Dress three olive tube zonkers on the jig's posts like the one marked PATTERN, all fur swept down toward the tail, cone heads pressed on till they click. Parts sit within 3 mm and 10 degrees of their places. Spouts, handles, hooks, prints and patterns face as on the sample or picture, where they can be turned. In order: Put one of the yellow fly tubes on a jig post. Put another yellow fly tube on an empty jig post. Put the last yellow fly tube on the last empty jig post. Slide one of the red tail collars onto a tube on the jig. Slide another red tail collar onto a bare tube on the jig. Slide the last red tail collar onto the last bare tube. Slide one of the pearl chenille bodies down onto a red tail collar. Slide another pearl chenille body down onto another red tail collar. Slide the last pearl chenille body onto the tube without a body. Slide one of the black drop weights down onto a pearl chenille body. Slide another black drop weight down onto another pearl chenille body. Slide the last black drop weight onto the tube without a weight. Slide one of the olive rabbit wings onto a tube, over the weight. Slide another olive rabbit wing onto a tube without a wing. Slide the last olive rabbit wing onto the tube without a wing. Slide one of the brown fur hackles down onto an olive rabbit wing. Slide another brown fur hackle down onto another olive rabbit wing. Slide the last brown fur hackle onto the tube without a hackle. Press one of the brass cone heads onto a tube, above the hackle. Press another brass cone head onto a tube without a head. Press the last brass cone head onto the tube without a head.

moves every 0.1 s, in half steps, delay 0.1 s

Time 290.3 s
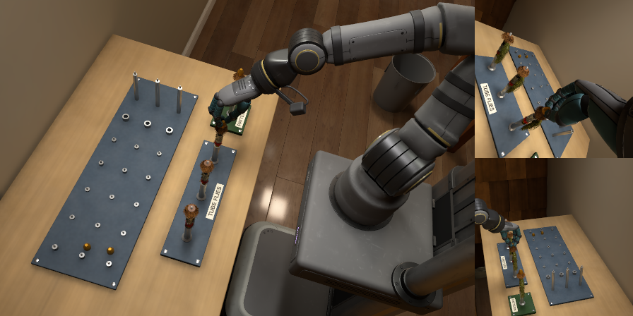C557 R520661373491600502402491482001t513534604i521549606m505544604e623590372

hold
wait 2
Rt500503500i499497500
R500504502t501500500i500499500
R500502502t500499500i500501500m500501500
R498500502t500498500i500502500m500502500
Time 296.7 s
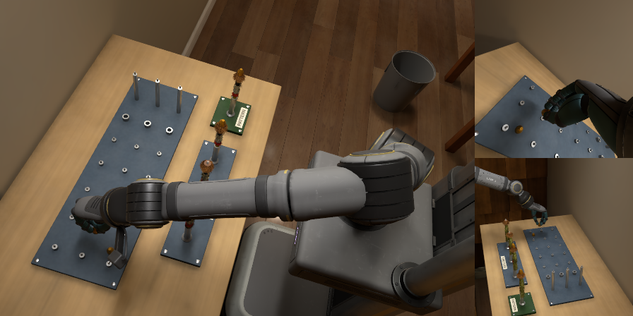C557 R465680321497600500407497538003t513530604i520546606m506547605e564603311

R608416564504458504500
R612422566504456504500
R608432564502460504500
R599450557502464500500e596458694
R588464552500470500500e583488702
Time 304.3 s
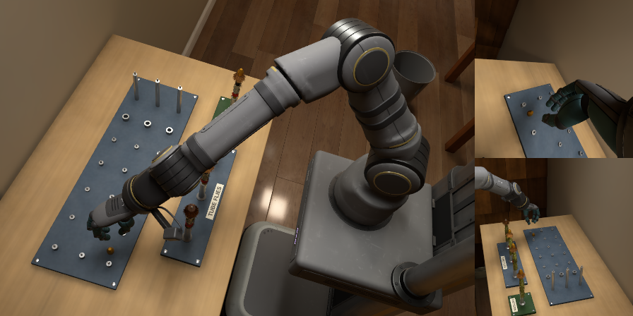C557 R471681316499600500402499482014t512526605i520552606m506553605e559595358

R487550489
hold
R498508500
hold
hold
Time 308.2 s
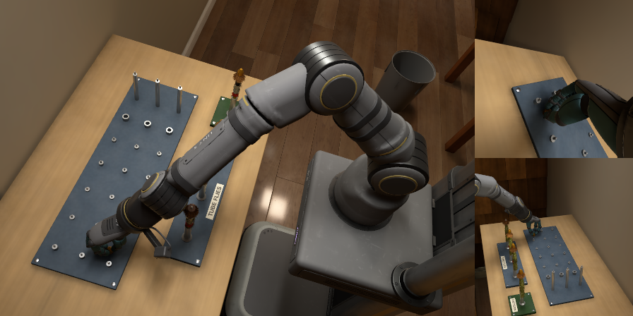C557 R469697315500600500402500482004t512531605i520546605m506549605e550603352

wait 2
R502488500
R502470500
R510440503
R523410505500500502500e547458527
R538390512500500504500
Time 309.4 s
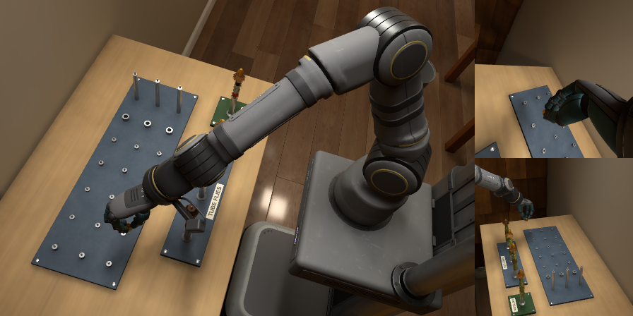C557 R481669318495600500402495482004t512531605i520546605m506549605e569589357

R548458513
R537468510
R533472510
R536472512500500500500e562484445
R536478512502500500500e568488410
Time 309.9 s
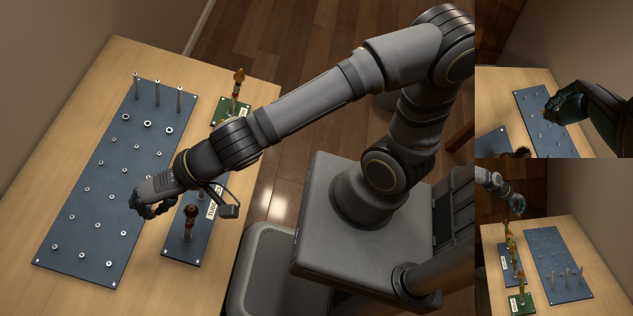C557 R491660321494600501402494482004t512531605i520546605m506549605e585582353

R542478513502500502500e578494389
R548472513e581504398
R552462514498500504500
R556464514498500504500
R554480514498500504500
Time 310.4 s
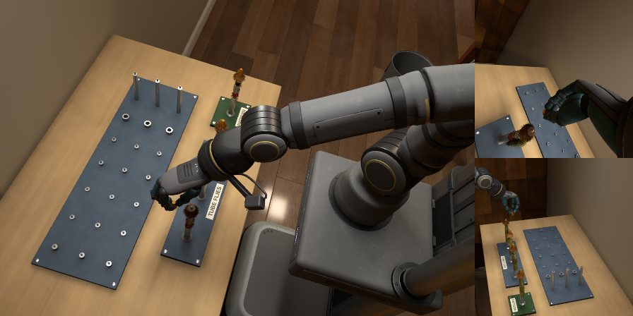C557 R500655323492600502402493482004t512531605i520546605m506549605e600581335

R544494511
R527502509
R513502505
hold
hold
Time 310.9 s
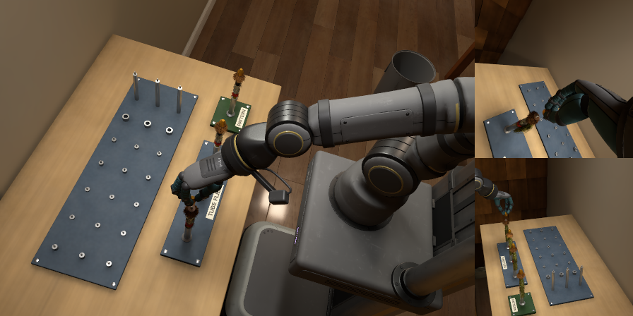C557 R507654325491600502402491482004t512531605i520546605m506549605e610583331

hold
hold
hold
R498500502
R498502502
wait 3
R500508500
R502516500
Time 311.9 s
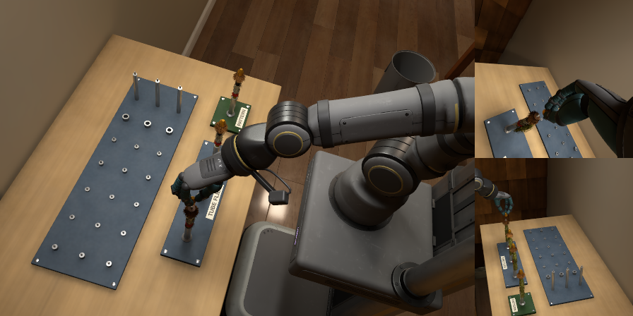C557 R507654325491600502402491482004t512531605i520546605m506549605e610583331

R502520498
R502520500
R500516500
R500512502
R498512502
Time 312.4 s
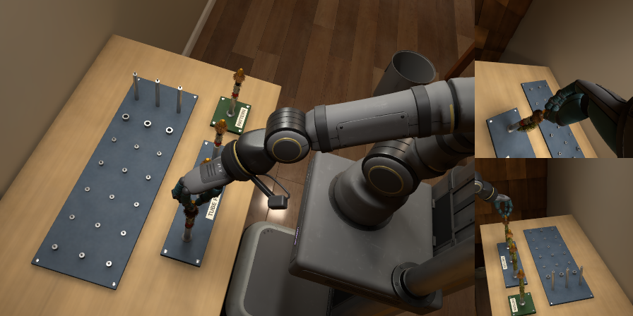C557 R507658324491600502402491482004t512531605i520546605m506549605e609582332

R498510502
R500510502
R500506502
hold
hold
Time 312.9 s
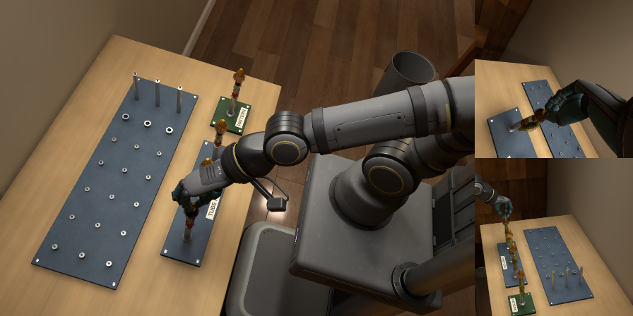C557 R507659324491600502402491482004t512532605i520546605m506550605e608582333

Rt500505498i500497499m499497499
R498504502t501509497i499495498m499495498
R498508502t502514495i499493497m499492497
R500514502
R502522504
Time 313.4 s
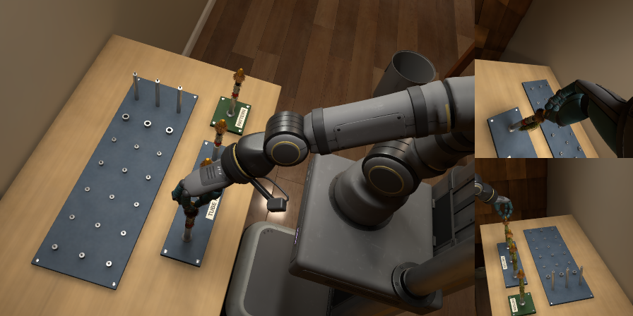C557 R507659324491600502402491482001t512533604i520544605m505550605e608582333

R502526504m500490496
R502524504t501510496
Rt501507497i498496498
R500512502t501508497m500491496
R500506500t502511496i498495498
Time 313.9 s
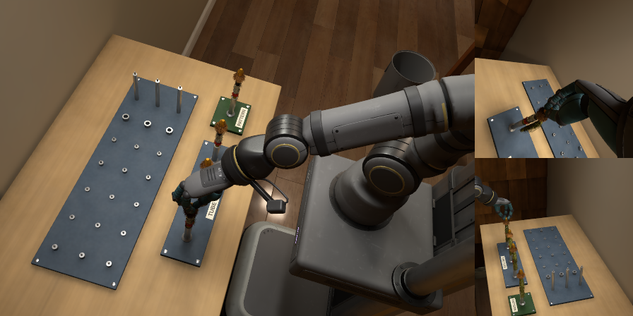C557 R507661325490599502402490482000t512536603i520544604m505551606e607582334

hold
hold
R498506502
hold
hold
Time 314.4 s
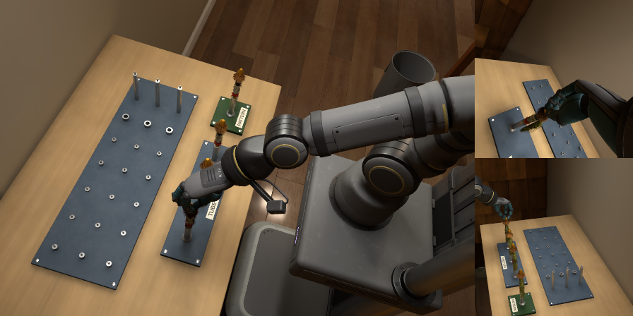C557 R507661324490600502402491482000t512537603i520544605m505552606e607582333

hold
R498504502t501505498i499497499m500495498
R498504500t500499500i500499500m500499500
R498502500i500501500m500501500
R498500500t500499500i500502500m500502500
R498498502t500498500i500503500m500503500
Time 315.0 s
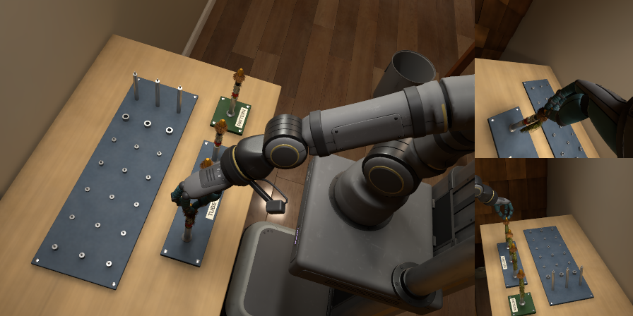C557 R507661324491600502402491482001t512535603i520544605m504553606e607582333

R498492502t500497500i500504500m500503500
R498476500t501488501i501512500m500508499
R497454492500500498500t501483501i500517500m501512499
R490436465498500496500t501483501i500516500
R484430431497500492500t500488501i499509501m501504500e502510462
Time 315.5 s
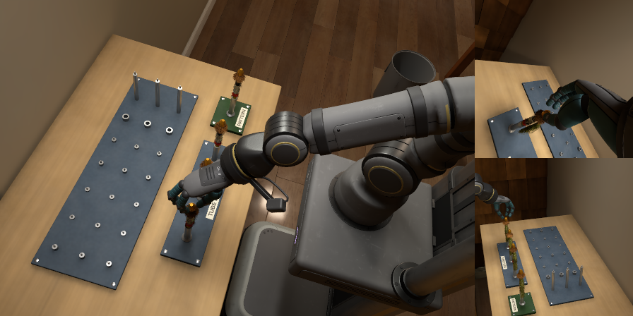C557 R507658324491600502402492482021t512525604i521556605m505562606e608582332

R477440400497500488500e481508460
R475460384498500486500t500497500
R476486396499500488500
R483508419497500492500
R489514453
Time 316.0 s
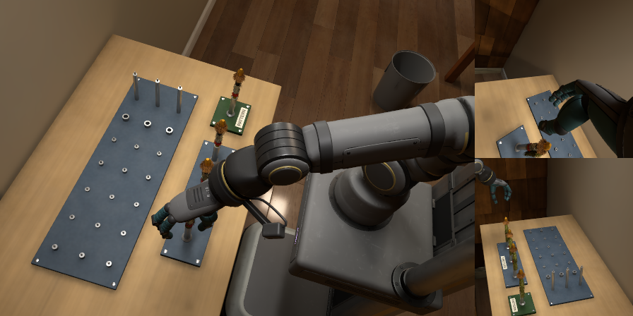C557 R503648306498600501402498482039t512514604i520565606m506566605e605584325

hold
hold
hold
hold
R504490520500502500500t500503500i500496500m500497500
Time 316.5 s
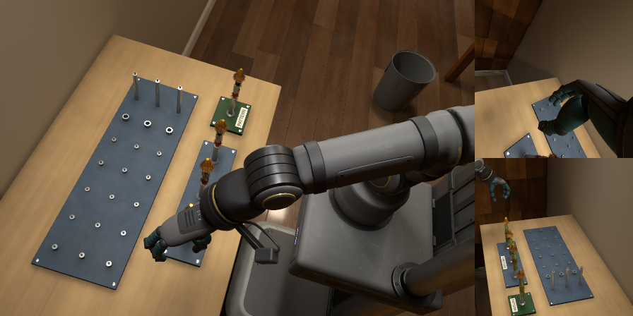C557 R502649300500600500402500482040t512513604i520565606m506566605e602584324

R509480541500504500500t500505500i500494500m500495500
R517476577500510500500i500494500m500495500
R524480606500516500500t500504500i500494500m500495500
R528488628500520502500t500504500m500494500
R532494637500524502500t500504500e546508495
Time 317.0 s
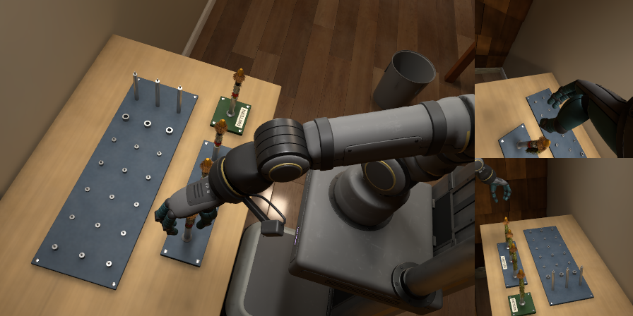C557 R505646312500600500401499488027t512518604i520558606m506559605e606584326

R534500639500526502500t500504500e539510492
R534506641500526502500i500498499m500498499e529510491
R534510639502526502500t501507499i500495499m500496499
R532514641502528502500t500501500i501500500m500501500
R532516639502528502500i500501500m500501500
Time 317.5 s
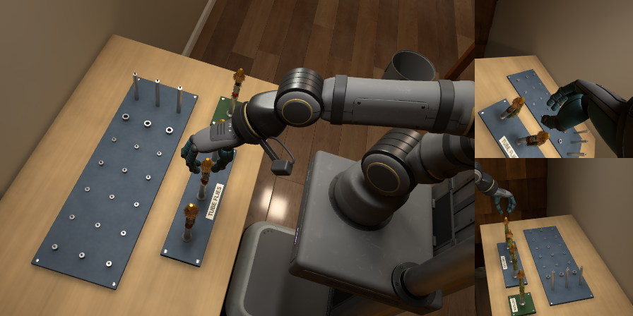C557 R511647339497600500400497505016t513525604i520553605m506554605e613585325

R532522639500526502500
R531528635500524502500i500501500
R531536629500522500500
R524544606502518500500
R517546579502514500500
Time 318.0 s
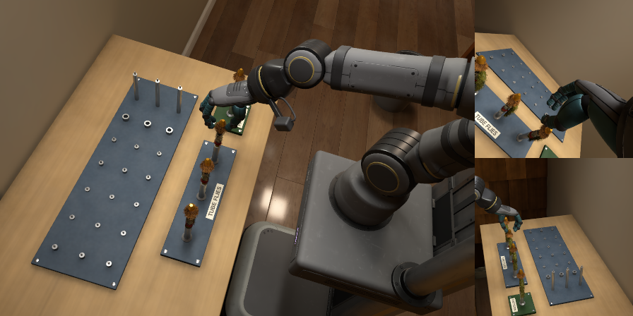C557 R517652365496600500402496522019t513523604i520555605m506555605e613584328

R509542545
R504536522
R501528508
R500524502
R500520502
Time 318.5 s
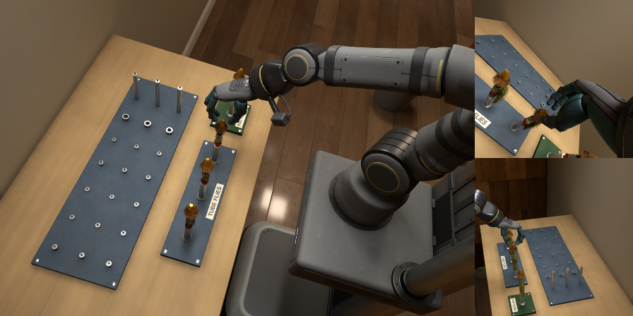C557 R519659373496600501404496526019t513523604i520555605m506555605e609582333

R500516500
hold
R498504500
hold
hold
R498500502t500505500i500496500m500496500
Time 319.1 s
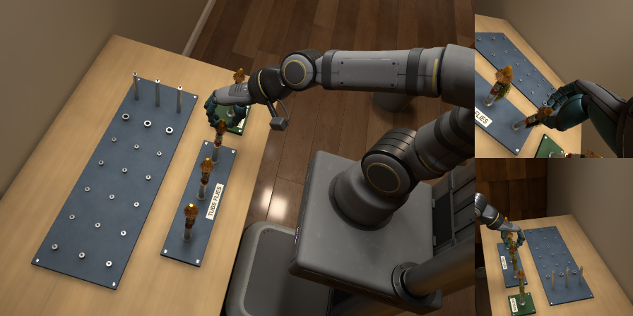C557 R519662373496600501404496526019t513523604i520555605m506555605e608582334

hold
Ri500495500m500496500
Rt500504500i500495500m500496500
Rt500504500i500495500m500496500
Rt500499500i500495500m500498500
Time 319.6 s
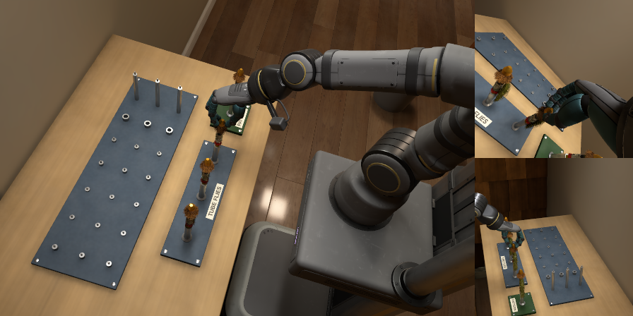C557 R519662373496600501404496526009t513528605i520550605m506550605e608582334

Rt500503499i499499500
Rt501508498i499498499m500498499
hold
Rt501509498i499496499m500497499
hold
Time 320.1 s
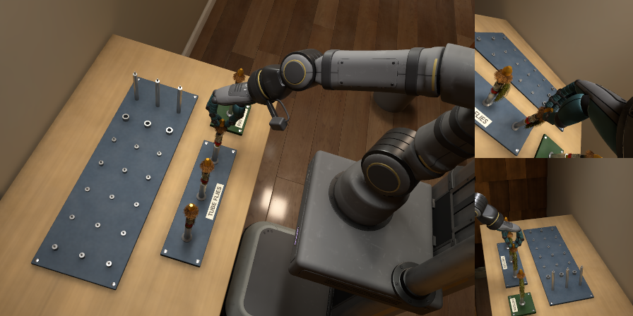C557 R519662373496600501404496526007t513529605i520549606m506550605e608582334

Rt500507498
Ri499496498m499496498
hold
hold
R498500500500506498500
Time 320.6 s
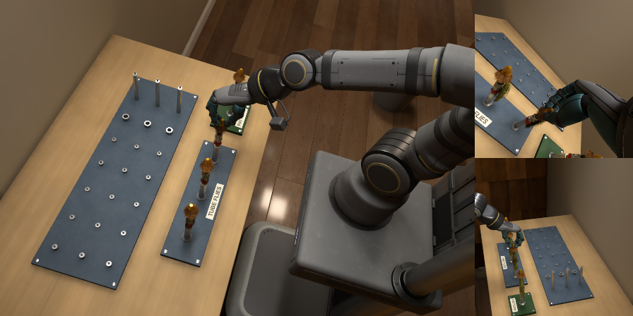C557 R519662373496600501404496526007t512529605i520549605m505549605e608582334

R498500500500516496500
R496500500497526494500
R496500500497532494500
R496498500497534492500
R498498500499534492500e475512453
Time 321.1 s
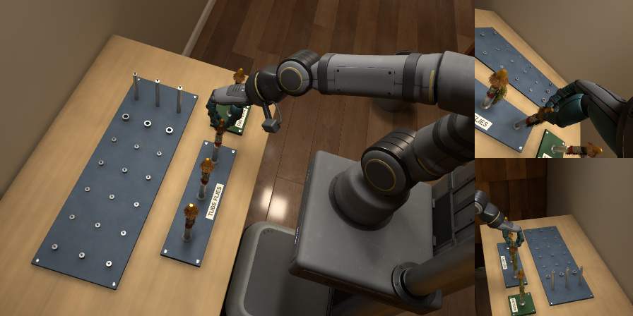C557 R519662373499600500408499539007t512530605i520549605m505549605e607582331

R498498502499528494500
R498500502500518496500
hold
hold
hold
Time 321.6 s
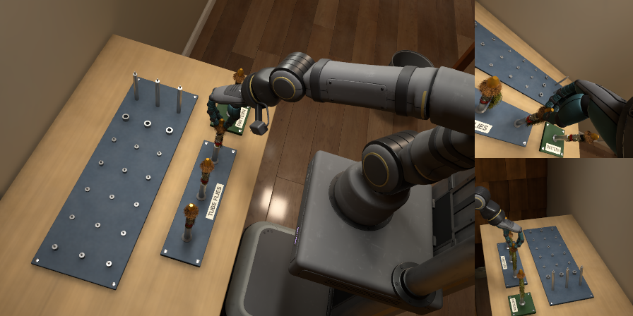C557 R519662373502600500415502552007t512530605i520549605m505549605e603584325

Rm500497499
Rt500503499i500498500m500499500
Rt500499500i500501500m500501500
R498502500
Rt500499500i500502500m500502500
Rt500498500i500502500m500502500
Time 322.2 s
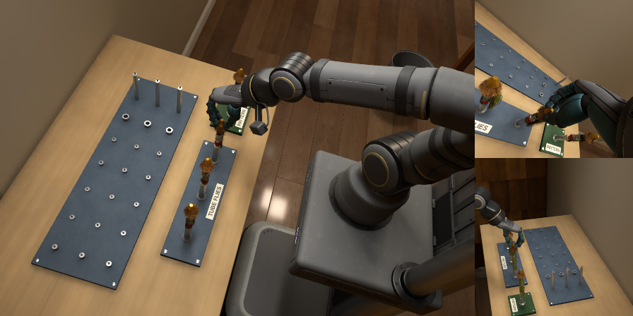C557 R519662373502600500415502552009t512528605i520550605m505550605e603584324

R500496502t500497500i500503500m500504500
R500480502t500495500i500505500m500506500
R497462494500498500500i500504500m500506501
R490450467498490498500t501498500m500502501
R480450432496480496500
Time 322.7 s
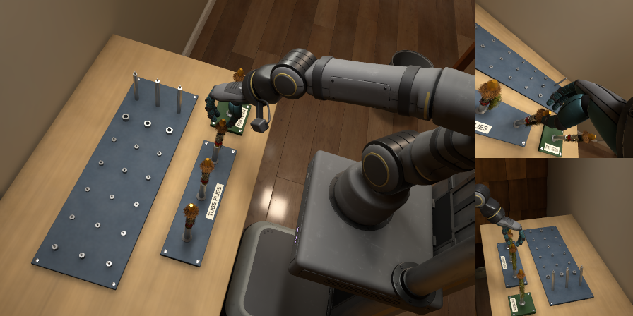C557 R519659372502600500414502552020t512523605i520555605m505557605e604584324

R471466401495470494500
R467486383495466494500
R470510395495470494500
R477526420496476496500e493496509
R487532453
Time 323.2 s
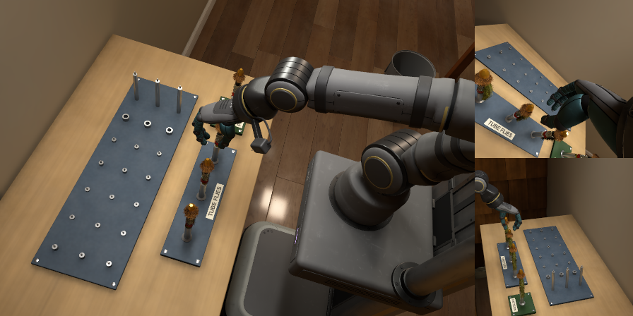C557 R514654353506600498406506535020t513523605i520556605m505556606e607585322

R494532479
R497528494
R498524500
R498520502
R500516502
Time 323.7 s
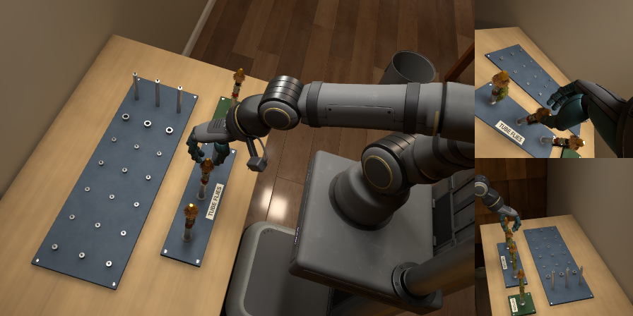C557 R512660349507600497405507530020t513523605i520556605m505556606e606584324

R500510502
hold
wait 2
R498500502t500507500i500495500m501494500
hold
Rt500507500i500494500m500494500
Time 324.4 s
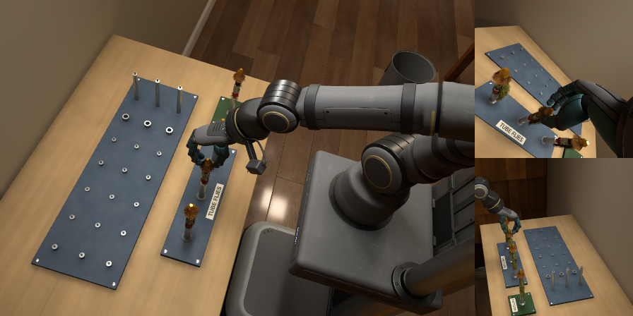C557 R513662349507600497405507530018t513524605i520555606m505555606e605584324

Rt500506500i500494500m500494500
Rt500501499i500494499m500499499
Ri500494500
Rt500508498i499498499m500495498
Rt501510498i499498499
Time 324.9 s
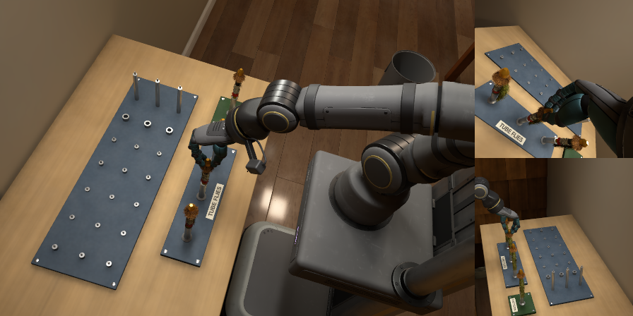C557 R512662349506600497405507530009t513527605i521548606m506550606e605584325

Rt501509498i499499499
Rt501509498m499495498
Rt501508498i499497499
hold
hold
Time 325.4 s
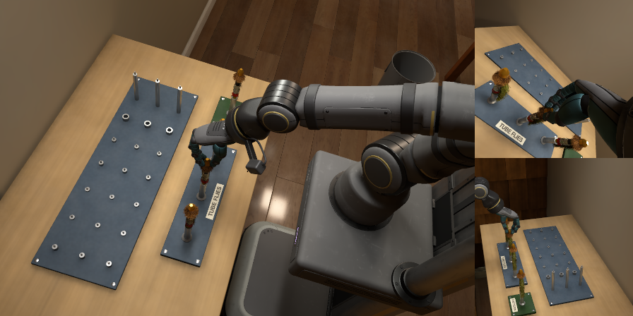C557 R512662349506600497405507530007t513529605i520548606m505550606e605584325

hold
Re502496516
Re503492530
Re504488538
R500500502500502500500
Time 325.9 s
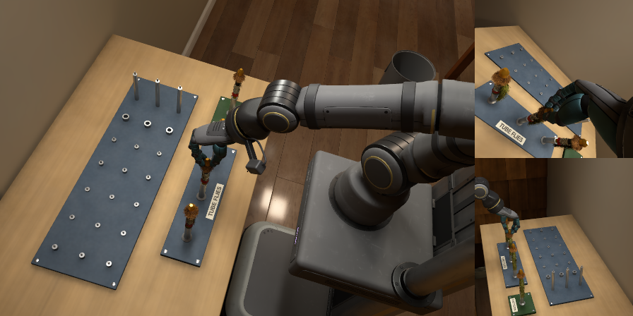C557 R512662349506600497405507530007t513529605i520548606m505550606e605584326

R500500502502506504500e508496513
R500500500503512508500
R502500500505516511500
R502498500505518511500
R502498500506520513500
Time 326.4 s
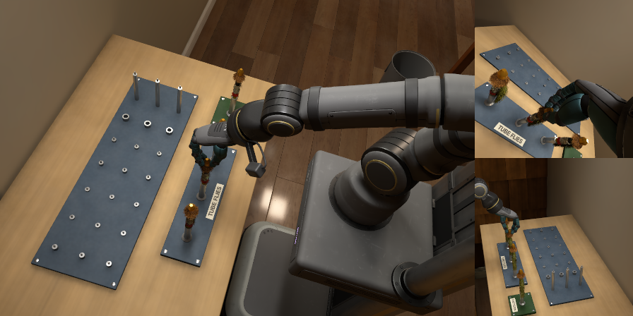C557 R512662349503600498406503535007t513529605i520548606m505550606e607583328

R500498500505518511500
hold
Rt501507498m500494497
hold
hold
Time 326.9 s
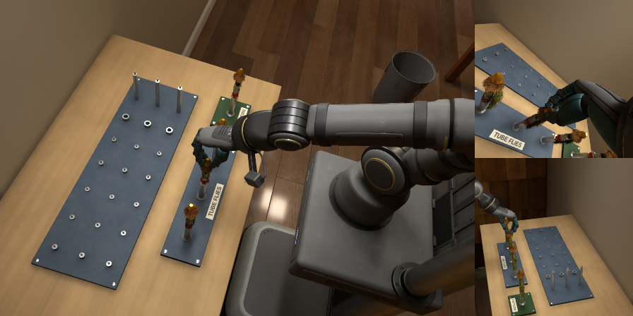C557 R513662348496600502411496545007t513530605i520548606m505550606e609586322

R500502502t501506498m500495498
Rt500503499i500499499m500498499
Rt500499500i500501500m500501500
Rt500499500
Rt500498500i500502500m500502500
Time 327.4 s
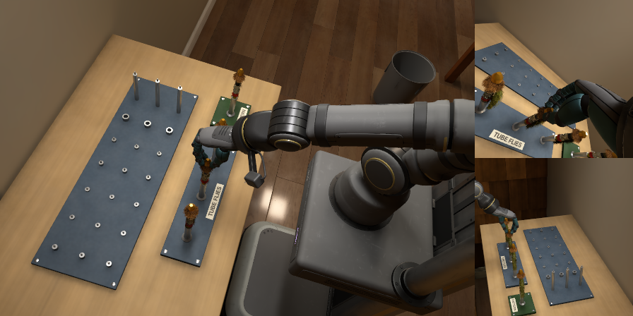C557 R513662349496600502411496545008t513529605i520549606m505550606e609586322

R498498500t500497500i500502500m500503500
R498478500500498500500t500495500i500505500m500505500
R498458496500492500500t500491500i500509500m500509500
R496440484500480498500t500488499i500513499m500512499
R494438468500468498500t500489499i500511499m500510499
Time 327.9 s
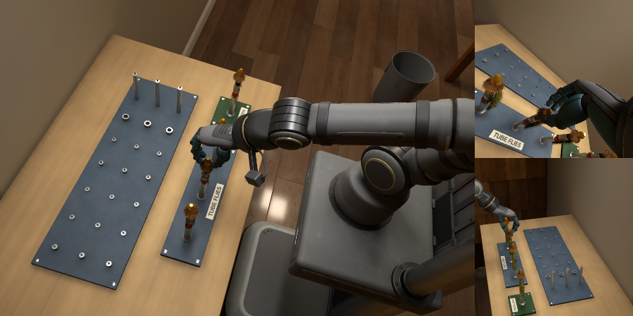C557 R512660348496600502410496544020t513523605i520555606m506556606e610586322

R491446455500458496500t500493500
R490458447500454496500t500497500
R487468441500452496500
R487476439498452496500
R487482435498450496500
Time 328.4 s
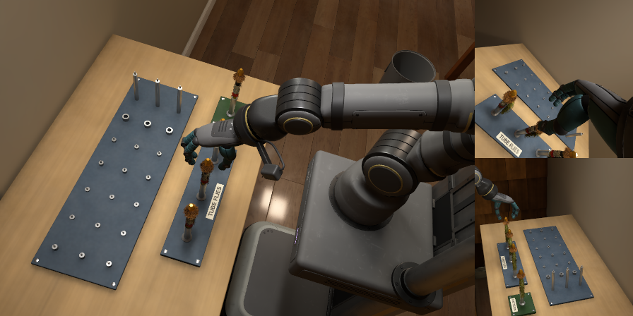C557 R511649340498600501402498519040t512513605i520566605m506566605e614584329

R486490433498452496500
R487504437500456498500
R490514445500464498500
R492516463500476500500
R496510480
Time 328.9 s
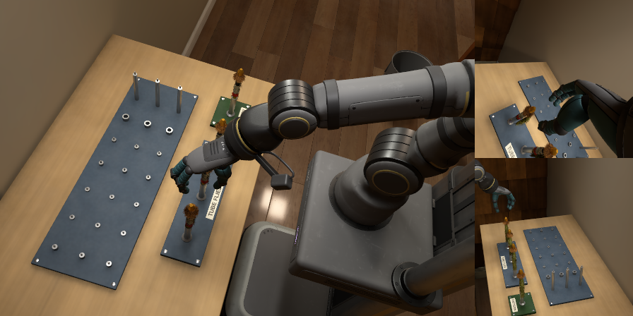C557 R509648327500600500401500488040t512513605i520566605m506566605e610582336

R499504494498494500500
R500502500
hold
R498500502
hold
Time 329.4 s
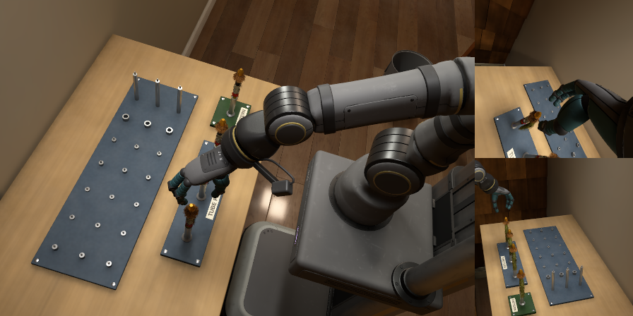C557 R509650324500600500402500482040t512513605i520566605m506566605e609581337

hold
hold
hold
hold
hold
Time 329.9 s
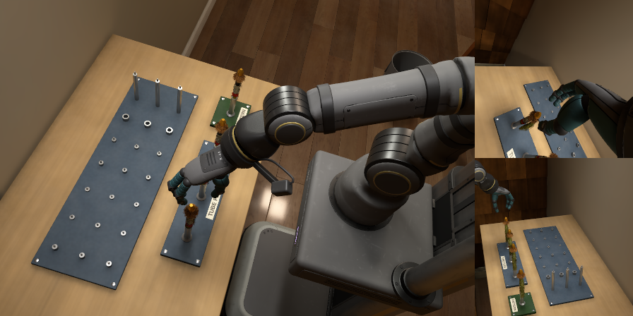C557 R509649324500600500402500482040t512513605i520566605m506566605e609581338

hold
hold
hold
hold
hold
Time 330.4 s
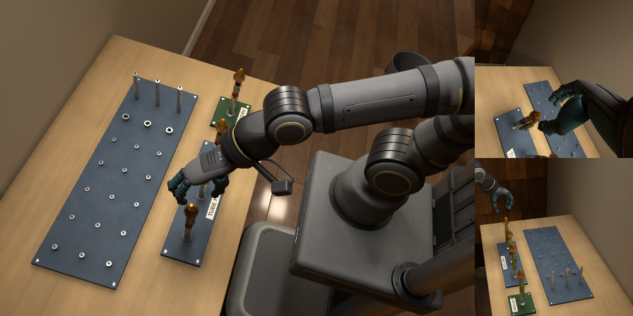C557 R509649324500600500402500482040t512513605i520566605m506566605e609581338

done
